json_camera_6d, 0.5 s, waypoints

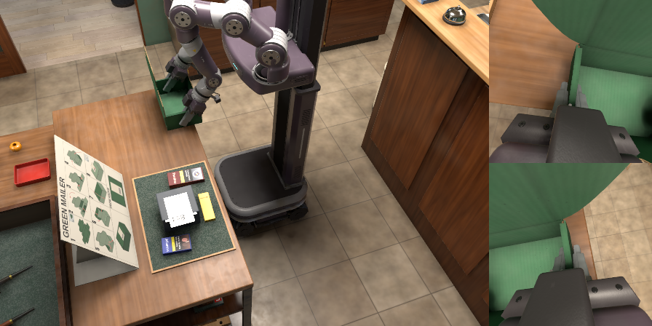R -324 -316 1840, -56 64 53, -32 -76 57, 14. L -239 -164 1721, -55 66 51, -31 -73 60, 13. Base. Camera 1270, 0 -63 -78
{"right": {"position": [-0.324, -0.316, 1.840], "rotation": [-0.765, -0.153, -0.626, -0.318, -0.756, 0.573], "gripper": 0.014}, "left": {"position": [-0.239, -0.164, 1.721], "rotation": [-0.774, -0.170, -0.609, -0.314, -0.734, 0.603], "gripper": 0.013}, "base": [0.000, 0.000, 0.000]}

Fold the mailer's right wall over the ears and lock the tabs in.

{"right": {"position": [-0.325, -0.309, 1.845], "rotation": [-0.762, -0.155, -0.628, -0.313, -0.761, 0.568], "gripper": 0.013}, "left": {"position": [-0.239, -0.167, 1.722], "rotation": [-0.775, -0.184, -0.605, -0.295, -0.741, 0.603], "gripper": 0.000}, "base": [0.000, 0.000, 0.000]}
